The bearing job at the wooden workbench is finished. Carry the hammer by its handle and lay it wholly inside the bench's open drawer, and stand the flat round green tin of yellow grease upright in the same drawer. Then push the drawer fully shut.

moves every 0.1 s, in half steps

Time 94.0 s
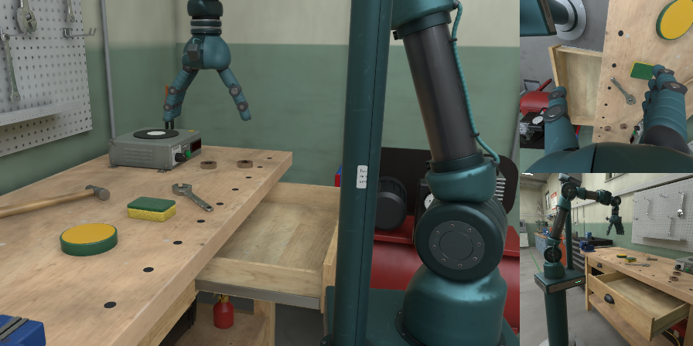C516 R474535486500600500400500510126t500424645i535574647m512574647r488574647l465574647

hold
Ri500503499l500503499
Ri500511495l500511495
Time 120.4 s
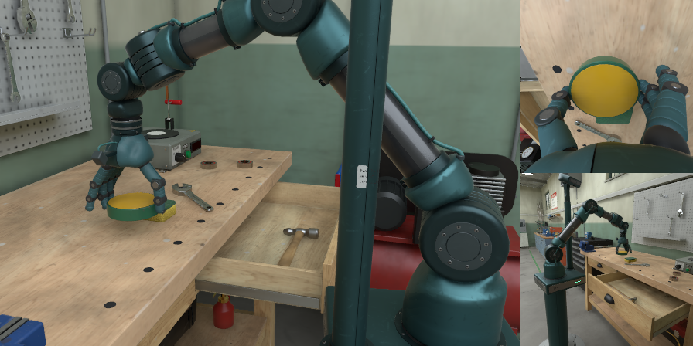C516 R437582482500600500404500527099t500438644i535578645m512555647r488555647l465584642

R578498584
R578498584
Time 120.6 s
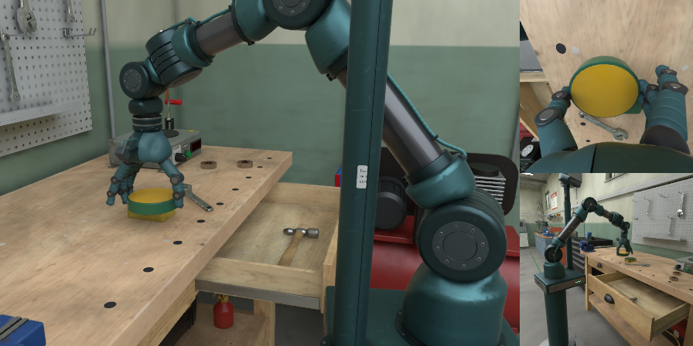C516 R445582491500600500404500527099t500438644i535578645m512555647r488555647l465582643

R576498583
R576496583
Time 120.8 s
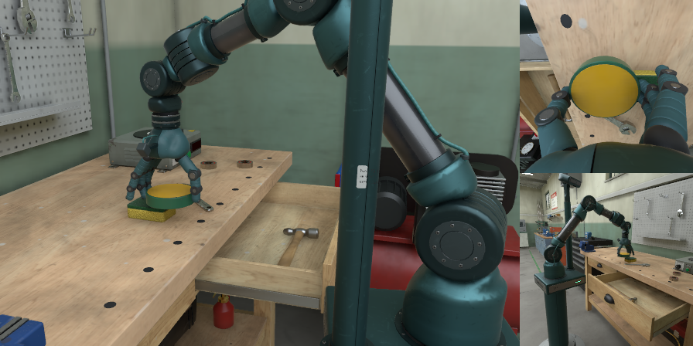C516 R452582499500600500404500527099t500438644i535578645m512555647r488555647l465582644

R576498583
R576498583
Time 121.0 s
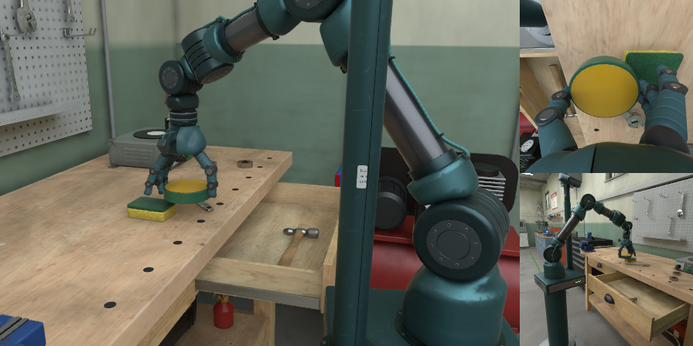C516 R460582507500600500404500527099t500438644i535578645m512555647r488555647l465582644

R577498581
R576498583
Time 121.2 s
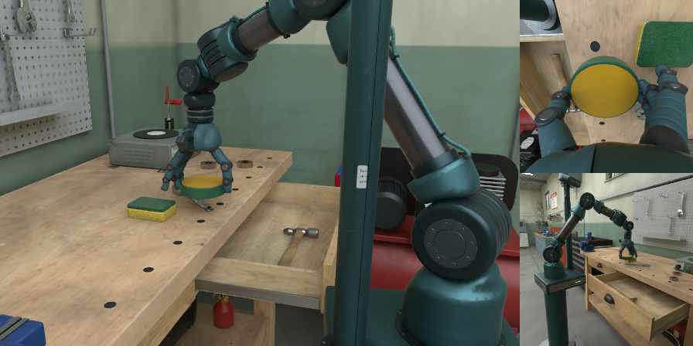C516 R468582516500600500404500527099t500438644i535578645m512555647r488555647l465582644

R576498583
R576498583
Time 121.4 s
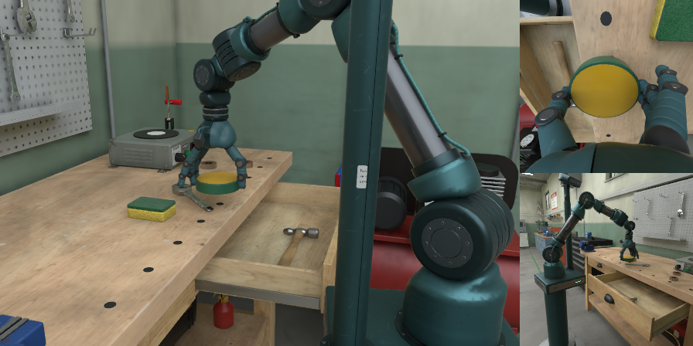C516 R476582524500600500404500527099t500438644i535578645m512555647r488555647l465582644

R576498583
R575498581
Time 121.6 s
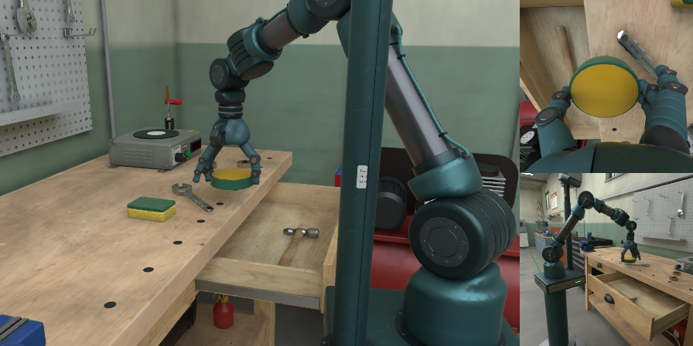C516 R484582532500600500404500527099t500438644i535578645m512555647r488555647l465582644

R575498581
R576498583
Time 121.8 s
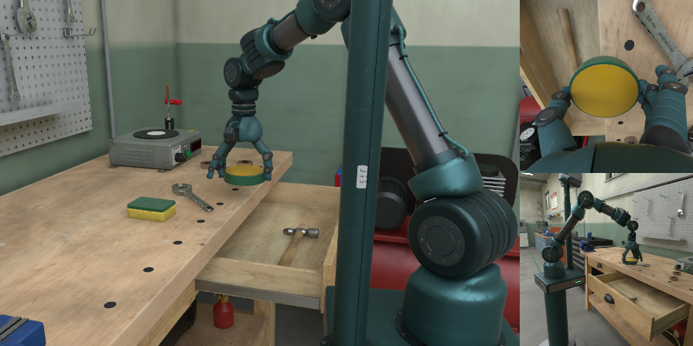C516 R492582541500600500404500527099t500438644i535578645m512555647r488555647l465582644

R578498584
R576498583
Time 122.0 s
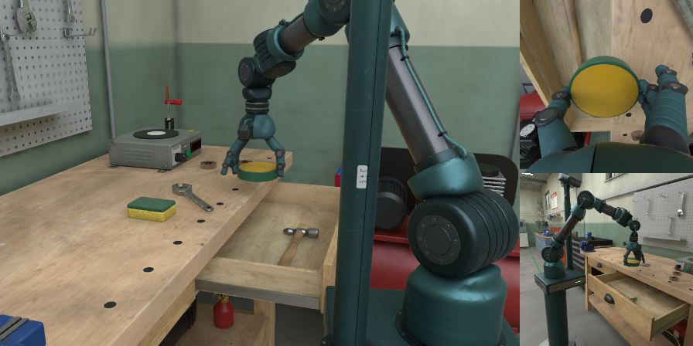C516 R499582549500600500404500527099t500438644i535578645m512555647r488555647l465582644

R576498583
R576498583
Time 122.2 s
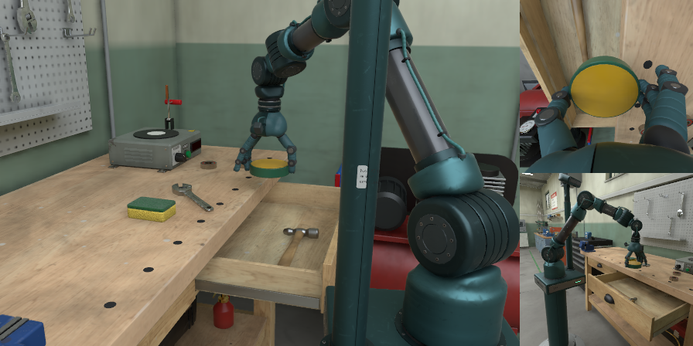C516 R505582555500600500404500527099t500438644i535578645m512555647r488555647l465582644

R576498583
R576498583
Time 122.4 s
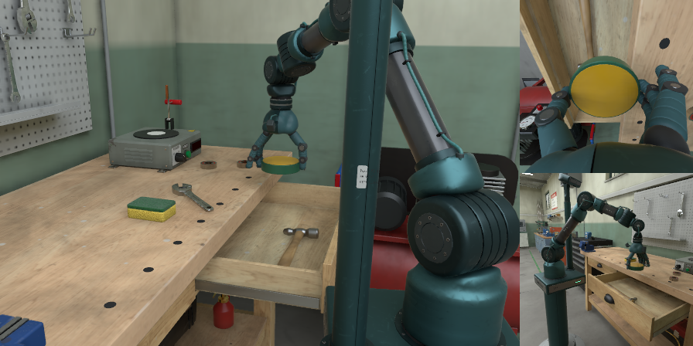C516 R515582566500600500404500527099t500438644i535578645m512555647r488555647l465582644

R578500584
R576498583
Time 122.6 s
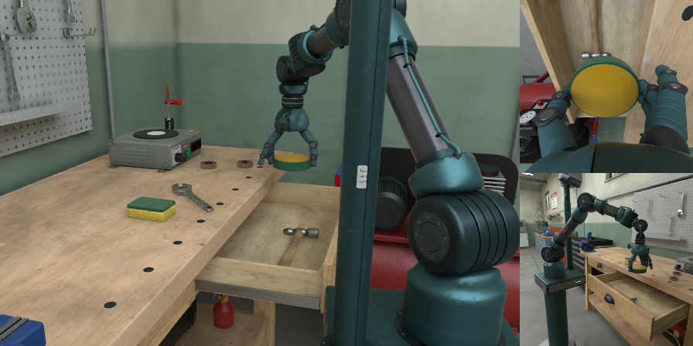C516 R523582574500600500404500527099t500438644i535578645m512555647r488555647l465582644

R575502581
R572516579
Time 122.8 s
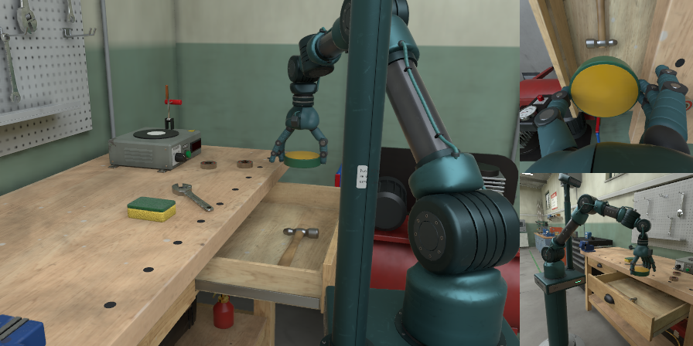C516 R531582583500600500404500527099t500438644i535578645m512555647r488555647l465582644

R563536571
R544564553
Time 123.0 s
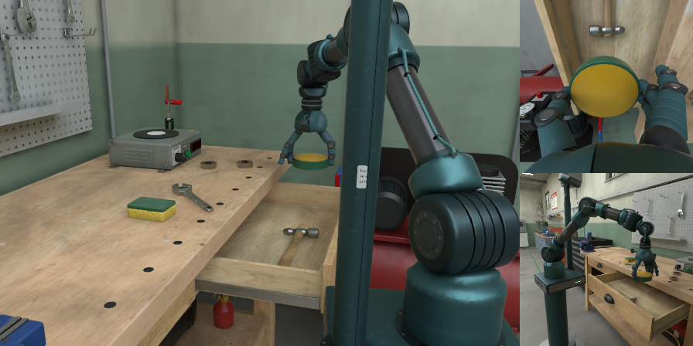C516 R536585588500600500404500527099t500438644i535578645m512555647r488555647l465582644

R523584534
R506598517
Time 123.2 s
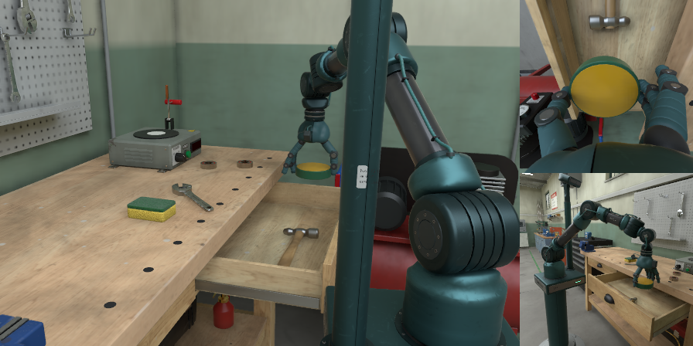C516 R539596592500600500404500527099t500438644i535578645m512555647r488555647l465582644

R497602506
R492602500
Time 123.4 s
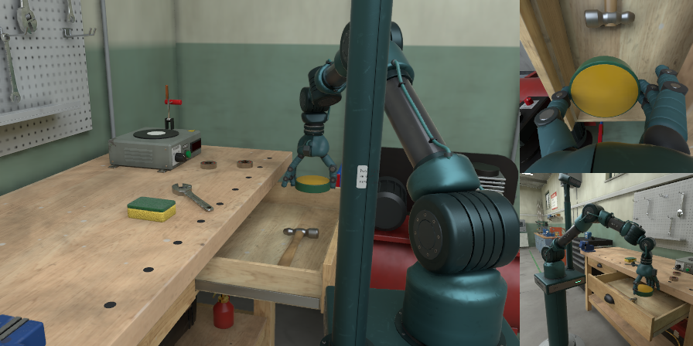C516 R538607593500600500404500527099t500438644i535578645m512555647r488555647l465582644

R492600500
R493598502
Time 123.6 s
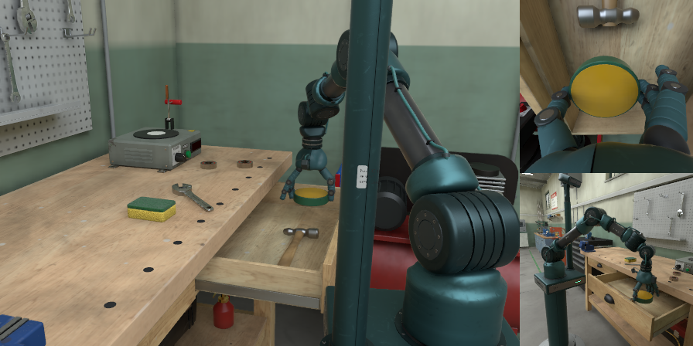C516 R538617593500600500404500527099t500438644i535578645m512555647r488555647l465582644

R493596502
R497578500
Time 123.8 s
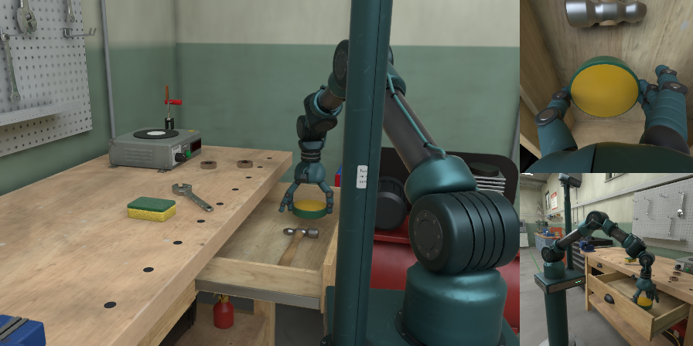C516 R537627593500600500404500527099t500438644i535578645m512555647r488555647l465582644

R500558500
R500536500
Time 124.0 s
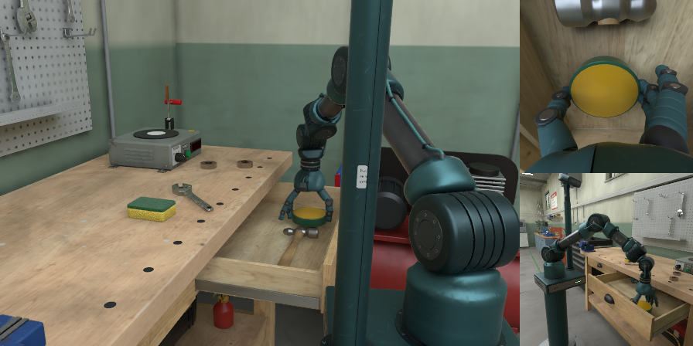C516 R537632593500600500404500527099t500438644i535578645m512555647r488555647l465582644

R499524499
R500510500
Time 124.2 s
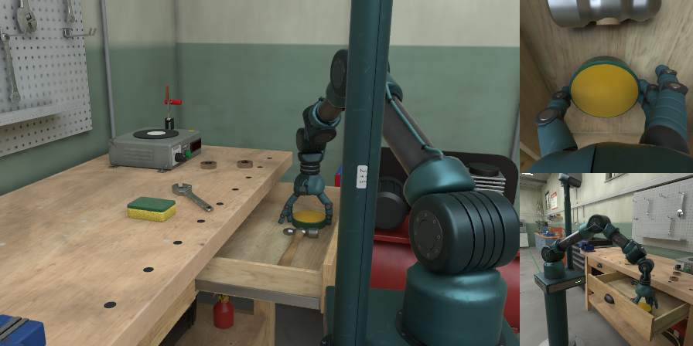C516 R537634593500600500404500527099t500438644i535578645m512555647r488555647l465582644

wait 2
R500502500
hold
Rt500513502m500491501r500490501
R500500500t500501500m500500501r500500501
R500498500t500499500m500501500r500501500
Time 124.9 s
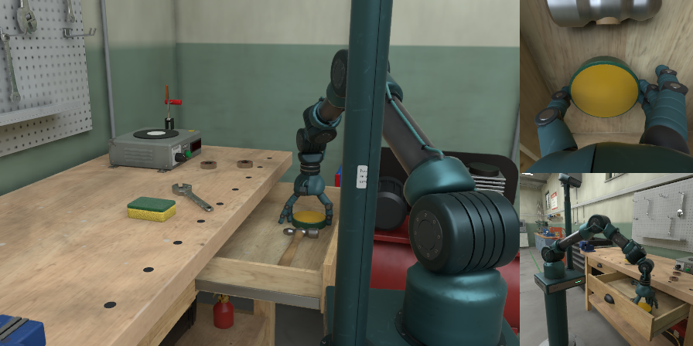C516 R537634593500600500404500527101t500437644i535578645m512556647r488556647l465582644

hold
R500490500t500499500m500501500r500500499
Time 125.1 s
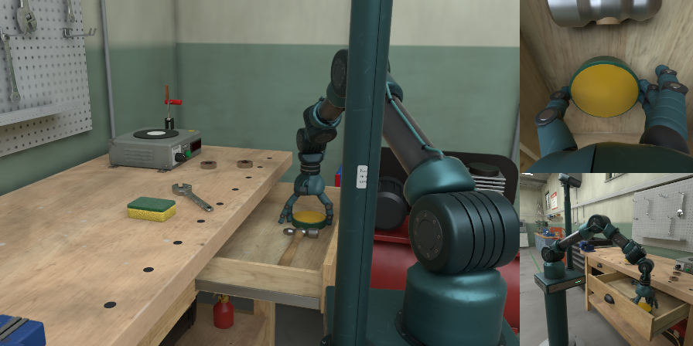C516 R537634593500600500404500527103t500436644i535578645m512557647r488557647l465582644

R500478500t500499500r500501500
R503460500t500495500i500502499m500505500r500505500l500501499
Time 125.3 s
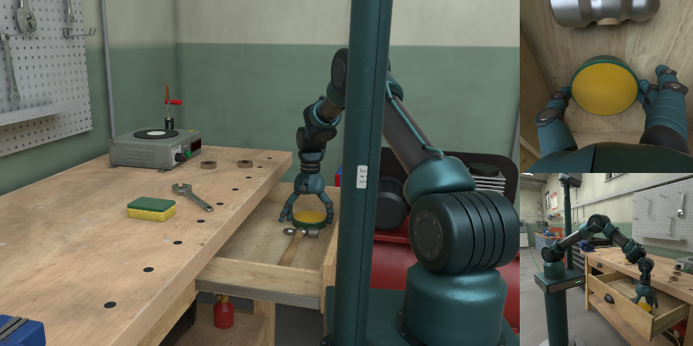C516 R537632593500600500404500527104t500435644i535578645m512558647r488558647l465582644

R510446498t500492500i500513493m500509500r500511500l500511493
R515426495t500494501i500514492r500509500l500516490
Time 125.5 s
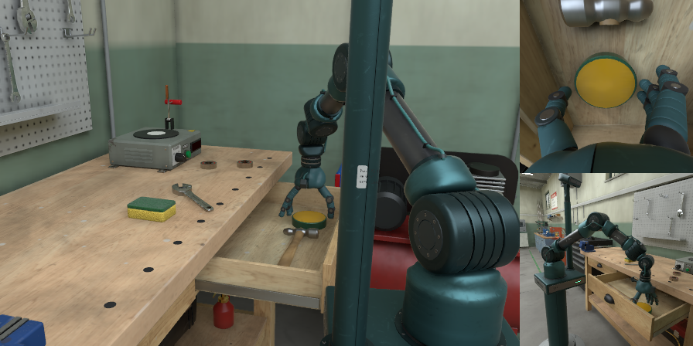C516 R538627593500600500404500527112t500432644i535581644m512561647r488562647l465583643

R518406495t500497501i500514492r500505500l500513491
R521390495t500501501i500513491m500502500l500511491
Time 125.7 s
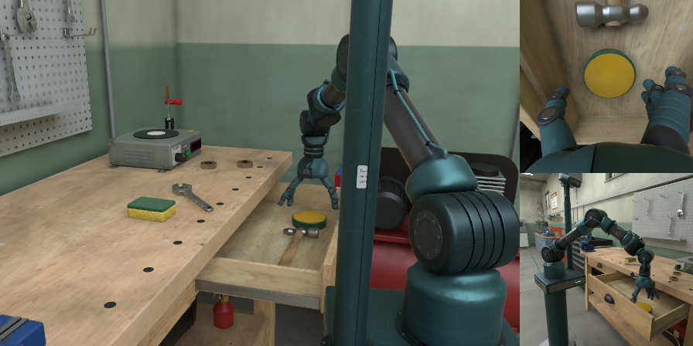C516 R539618592500600500404500527120t500428644i535591638m512566647r488568647l465595636

R522386493t500502500i500511492l500507494
R535398488500500503500l500506495
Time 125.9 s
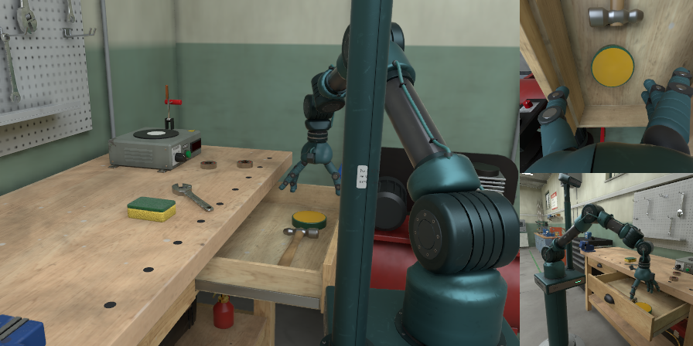C516 R542606592500600501404500527120t500429645i535598633m512567647r488567647l465599632

R560418479500500508500i500504496l500504497
R589452470502500513500i500503497
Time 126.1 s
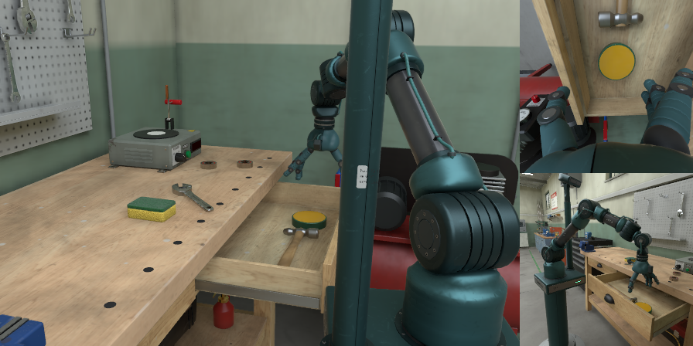C516 R545599591499600501404499527119t500430645i535600632m512567647r488567647l465601630

R603488464504500517500i500504497
R609512461505500518500i500503498
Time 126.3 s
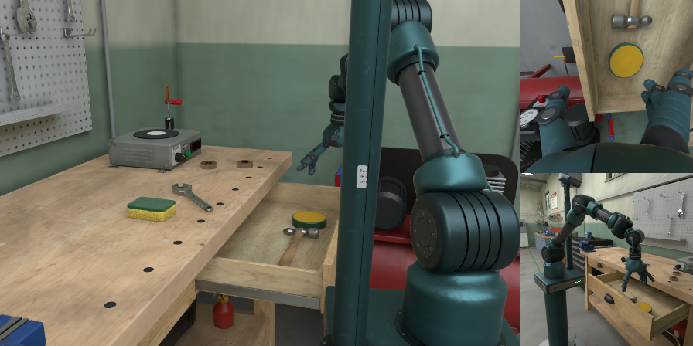C516 R557595586492600503404492527119t500430644i535600632m512567647r488567647l465603629

R610520459504500520500i500504497
R610522459504500520500i500501499
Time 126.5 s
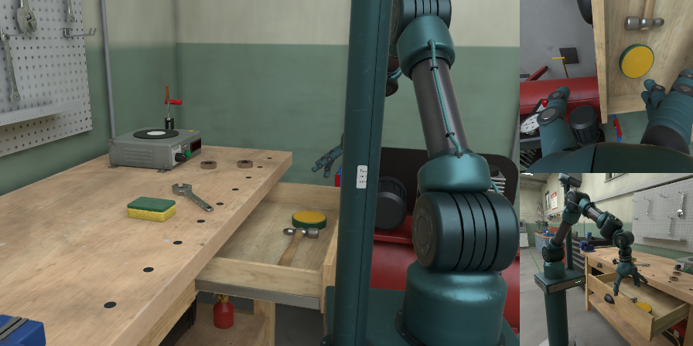C516 R568597582486599504405485526118t500430644i535602630m512567647r488567647l465603629

R610522459505500518500
R609524461505500518500
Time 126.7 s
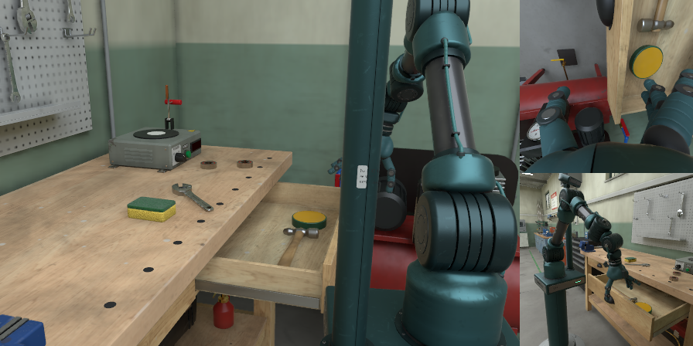C516 R579600578479598506406478526118t500430644i535602629m512567647r488567647l465603629

R609528461505500518500
R595546467504500520500
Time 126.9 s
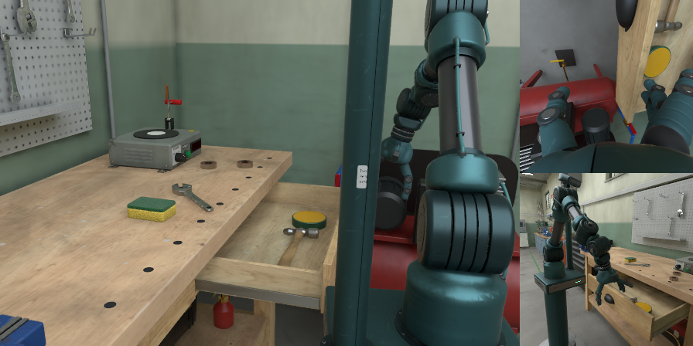C516 R587601575474596508407473525118t500430644i535602629m512567647r488567647l465603629

R575572474504500520500
R545592484504500517500
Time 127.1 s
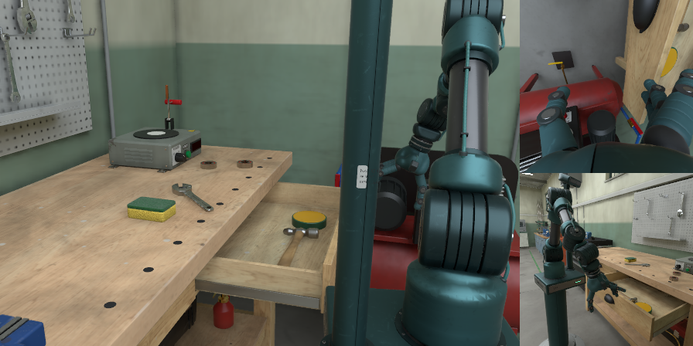C516 R598609571466594509410465525118t500430644i535602629m512567647r488567647l465603629

R518602492503500514500
R500606500503500511500
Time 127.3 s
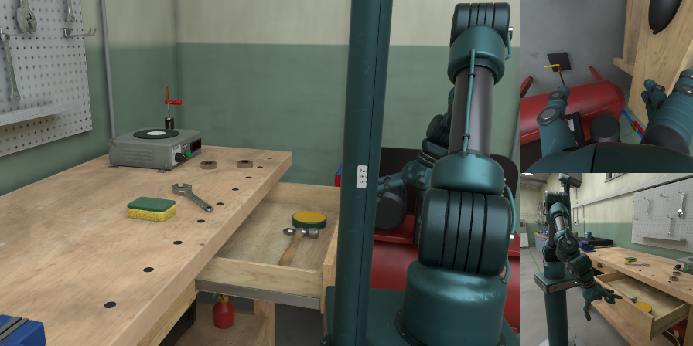C516 R600616570462592510411461524118t500430644i535602629m512567647r488567647l465603629

R493606502503502511500
R482588505503502511500
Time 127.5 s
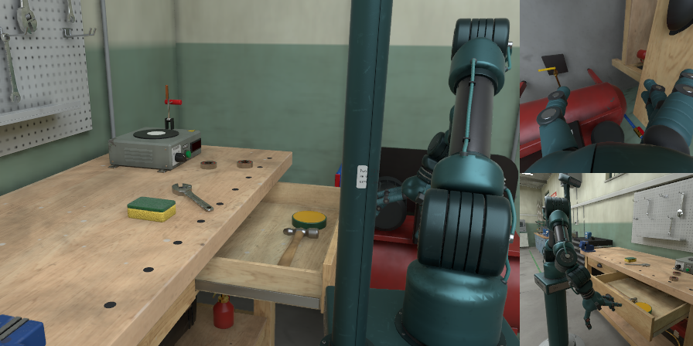C516 R599627570459590511413457524118t500430644i535602629m512567647r488567647l465603629

R468564509503500508500
R457536512503500506500
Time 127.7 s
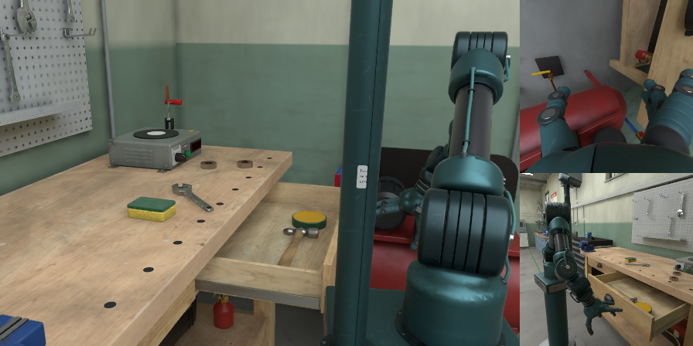C516 R596637571455588513415453524118t500430644i535602629m512567647r488567647l465603629

R452514514
R444506514500500503500
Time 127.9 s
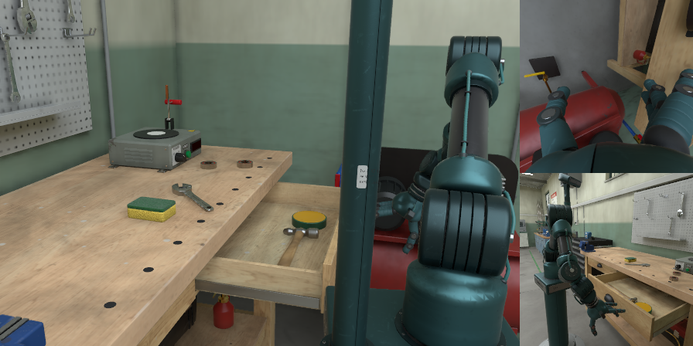C516 R592639573454588513416452524118t500430644i535602629m512567647r488567647l465603629

R427502520500500503500
R411504524502500504500
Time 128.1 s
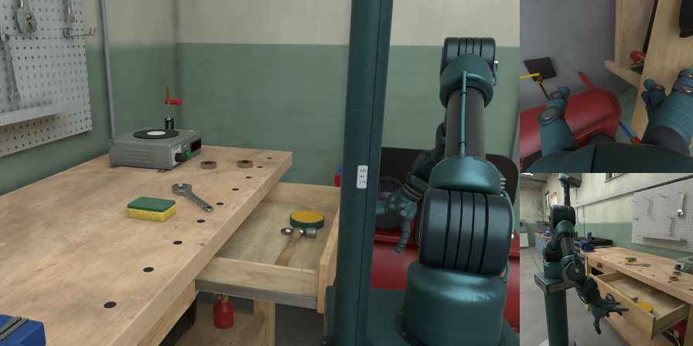C516 R586639574452587513416450524118t500430644i535601631m512567647r488567647l465602630

R397504527502500504500i500502498
R397504527
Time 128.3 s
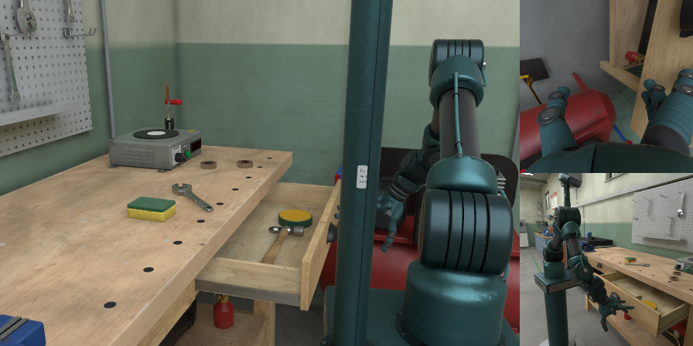C516 R576639577450586514417449523118t500430644i535601631m512567647r488567647l465602630

R397504527500500503500i500503497l500501499
R395504529502500504500
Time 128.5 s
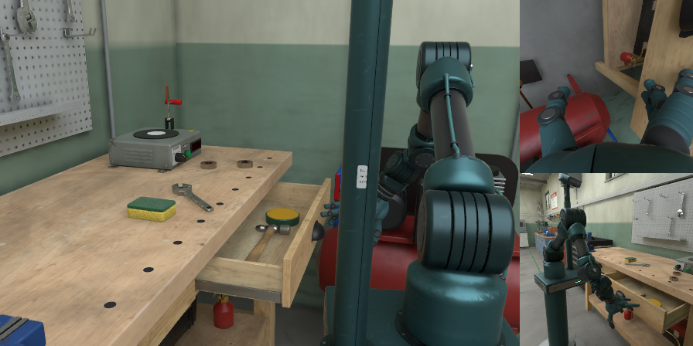C516 R566640580449585514418447523118t500430644i535601630m512567647r488567647l465602630

R397504527l500501499
R397502527500500503500
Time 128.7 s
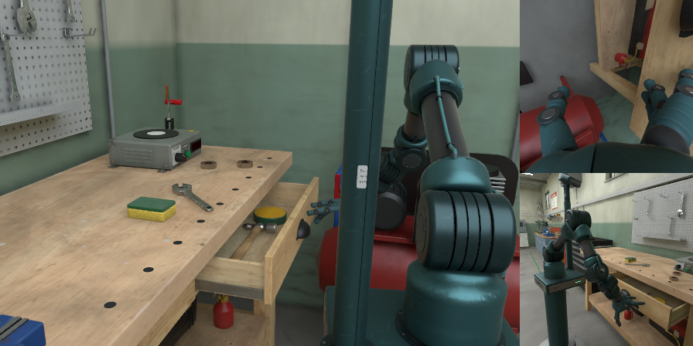C516 R555640583448584514419446523118t500430644i535601630m512567647r488567647l465602630

R398502529502500504500l500502498
R399502527
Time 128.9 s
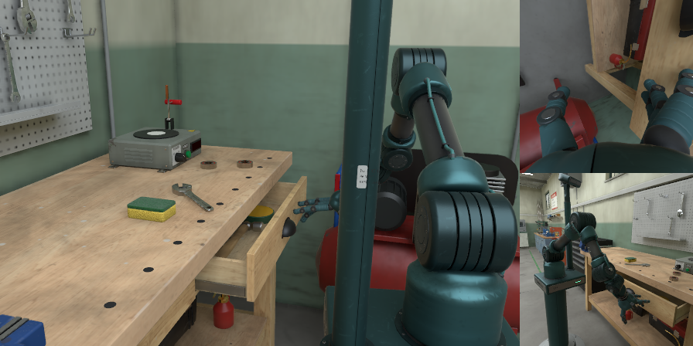C516 R548640585447583514420445522118t500430644i535601630m512567647r488567647l465602630

R397504527502500504500
R398504529
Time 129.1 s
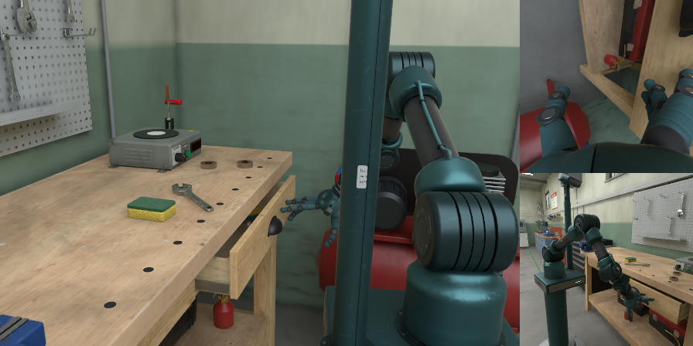C516 R536641588445582515421443522118t500430644i535601630m512567647r488567647l465602629

R402502527502500504500
R416500524
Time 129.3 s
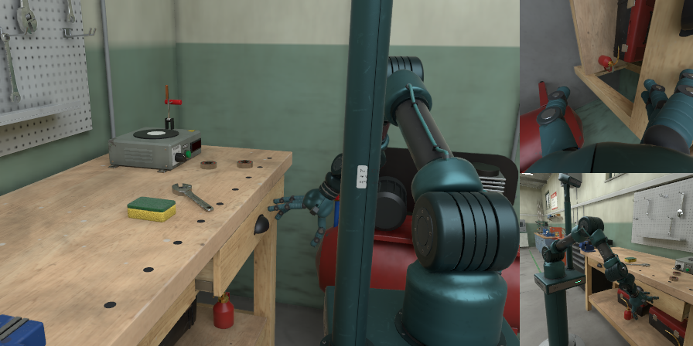C516 R528641590444582515421442522118t500430644i535602629m512567647r488567647l465602629

R436500517
R455500513
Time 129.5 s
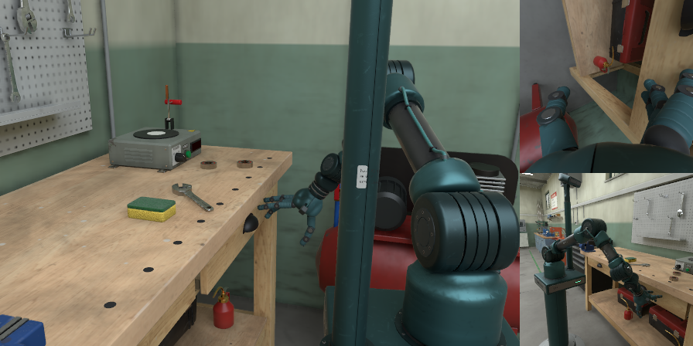C516 R519641593443581515422441521118t500430644i535602629m512567647r488567647l465602629

R468500509
R475500507
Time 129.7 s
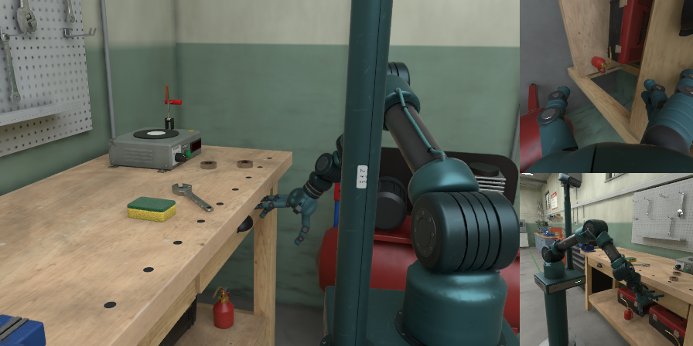C516 R516641594443581515422441521118t500430644i535602629m512567647r488567647l465603629

R476500505i500502498l500501499
R476500505
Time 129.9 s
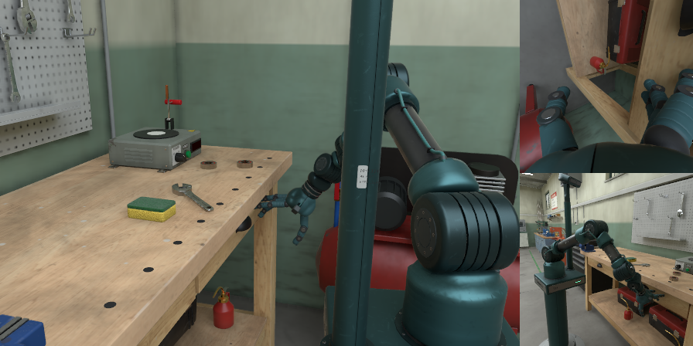C516 R515641594442580516423440521118t500430644i535601630m512567647r488567647l465601630

Ri500503498l500502499
Ri500505496l500504497
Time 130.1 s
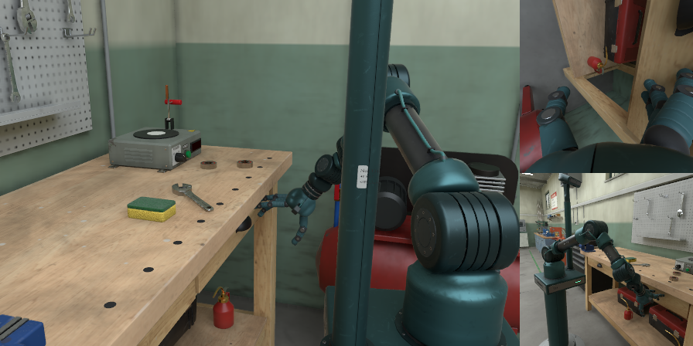C516 R514641594440578517424438521118t500430644i535599632m512567647r488567647l465599632

Ri500507495
Ri500507493l500506495
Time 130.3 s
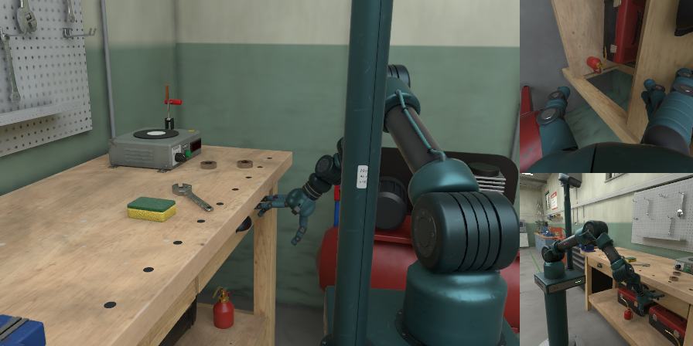C516 R514641594440578517425437520118t500430644i535599632m512567647r488567647l465599632

R483500504i500506495l500505496
R490498502i500505495
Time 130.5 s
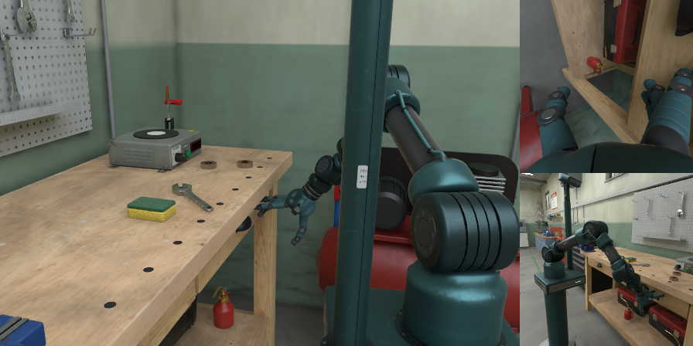C516 R514641594440578517425438521118t500430644i535599632m512567647r488567647l465600632

R501496499i500506494
R522496493i500507494l500506494
